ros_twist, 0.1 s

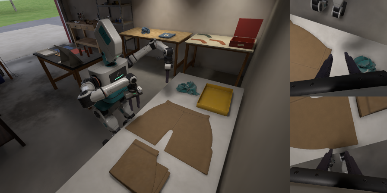R 419 -142 148, 0 1 -100, -43 -90 0, 45. L 480 261 207, 0 0 -100, -42 91 0, 45. Base. Camera 973 -741 872, -48 63 -61, 82 57 -5

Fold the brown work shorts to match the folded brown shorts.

right_twist: {linear: {x: -0.018, y: -0.067, z: -0.022}, angular: {x: -0.03, y: 0.00, z: -0.62}}
right_gripper: {position: 0.045}
left_twist: {linear: {x: 0.030, y: -0.043, z: -0.045}, angular: {x: 0.01, y: 0.04, z: 0.58}}
left_gripper: {position: 0.045}
cmd_vel: {linear: {x: 0.000, y: 0.000}, angular: {z: 0.00}}
